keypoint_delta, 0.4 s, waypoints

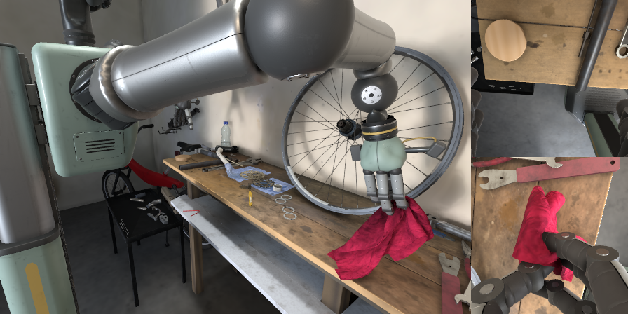R 326 229 461, 29 96 -4, -62 16 -77, 0, tips 0 -3 142, 23 -4 143, 0 14 150, -23 -16 138. L -266 190 1275, 0 100 0, 59 0 -81, 126, tips 0 76 145, 23 -74 147, 0 -74 147, -23 -74 147. Camera 404, 0 27 96, 100 -1 0

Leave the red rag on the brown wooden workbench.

R512520509502499499499500502t500523484i500492496m500471488r500500500 L500500500
